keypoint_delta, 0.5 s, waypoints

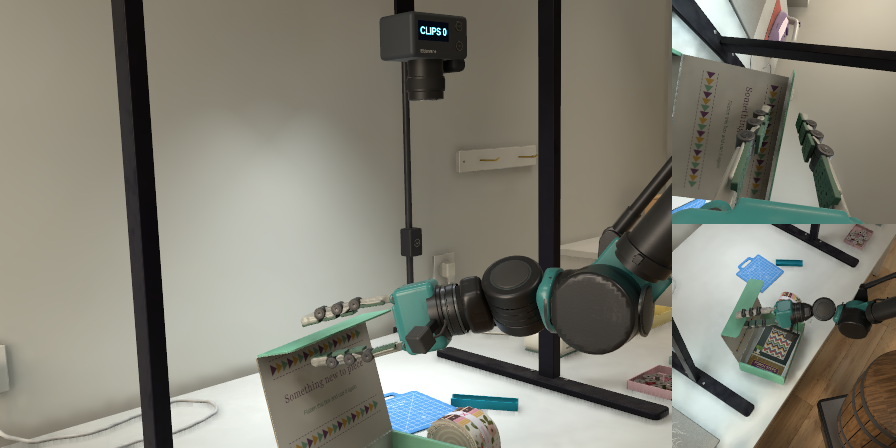R -28 270 932, -94 24 26, -21 -97 16, 40. Camera 525, 0 13 99, 100 4 0

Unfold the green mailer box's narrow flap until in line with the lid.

R494502502494468505507532494
